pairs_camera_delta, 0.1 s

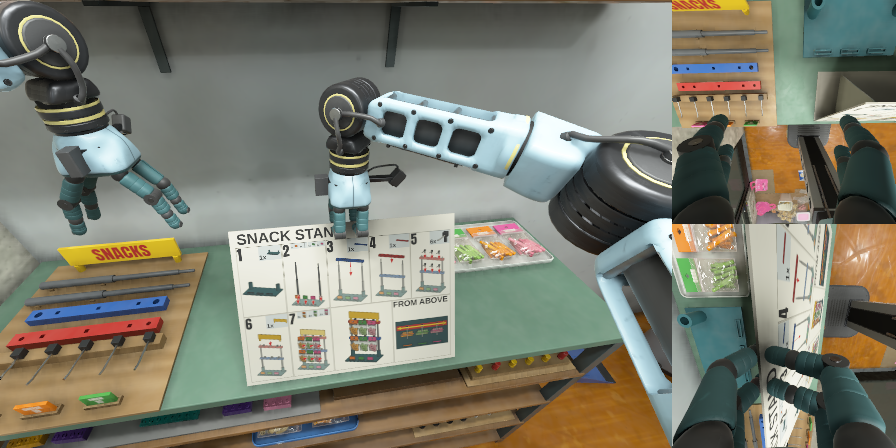R 20 22 499, 0 81 58, 15 58 -80, 0, tips 19 -17 132, 19 -9 114, -19 -10 114, -19 -19 133. L -308 -12 417, 0 79 62, 99 -7 9, 112, tips 19 66 131, 19 -66 131, -19 -66 131, -19 66 131. Base. Head -7 38. Camera 575, 0 -79 -62

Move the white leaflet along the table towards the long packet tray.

R: position x=+0 y=-2 z=-1 rotation rx=+0.1 ry=+0.1 rz=+0.0 thumb thumb_x=+0 thumb_y=+17 thumb_z=-9 index index_x=+0 index_y=-8 index_z=-4 middle middle_x=+0 middle_y=-8 middle_z=-5 ring ring_x=+0 ring_y=+11 ring_z=-2 | L: position x=+0 y=+0 z=+0 | base forward=+0 left=+0 turn_left=+0.0
